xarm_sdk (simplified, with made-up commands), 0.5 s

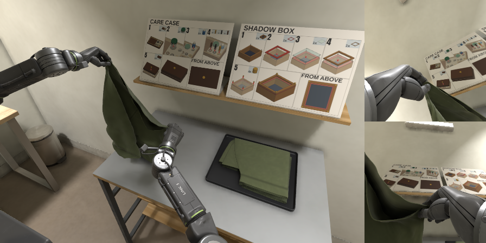R 642 -140 258, 74 53 -41, 63 -36 69, 0, tips 14 35 106, 19 45 106, 3 40 107, -10 38 102, -24 40 92. L 639 101 492, 62 -20 -76, -79 -19 -59, 0, tips 18 -45 99, 18 -54 106, 3 -46 104, -11 -44 102, -23 -46 92. Base. Camera 71 -469 782, 72 34 -60, 40 -91 -3
right.set_servo_cartesian([642.2, -140.3, 257.9, 121.0, -36.9, 105.4])
right.set_gripper_position(0)
right.move_thumb(14.1, 34.6, 105.7)
right.move_index(18.8, 44.5, 106.3)
right.move_middle(3.0, 40.4, 106.7)
right.move_ring(-10.3, 38.0, 101.7)
right.move_little(-23.6, 40.2, 92.1)
left.set_servo_cartesian([639.4, 100.9, 492.4, -142.4, -15.7, -88.2])
left.set_gripper_position(0)
left.move_thumb(18.1, -45.5, 99.3)
left.move_index(17.7, -54.2, 106.2)
left.move_middle(3.4, -46.0, 103.5)
left.move_ring(-10.8, -44.1, 102.2)
left.move_little(-23.4, -46.0, 91.9)
base.move(0.0, 0.0, 0.0)

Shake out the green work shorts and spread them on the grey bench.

right.set_servo_cartesian([624.0, -191.0, 342.8, 126.8, -29.8, 104.6])
right.move_thumb(20.8, 82.8, 70.9)
right.move_index(13.9, 15.0, 89.1)
right.move_middle(4.9, 24.3, 95.8)
right.move_ring(-10.2, 38.8, 102.6)
right.move_little(-23.3, 41.0, 92.0)
left.set_servo_cartesian([621.9, 105.3, 511.7, -145.1, -23.4, -90.7])
left.move_thumb(19.2, -72.0, 78.3)
left.move_index(16.1, -25.1, 92.4)
left.move_middle(4.0, -38.2, 99.4)
left.move_ring(-10.8, -44.0, 102.2)
base.move(0.1, 0.0, 0.0)
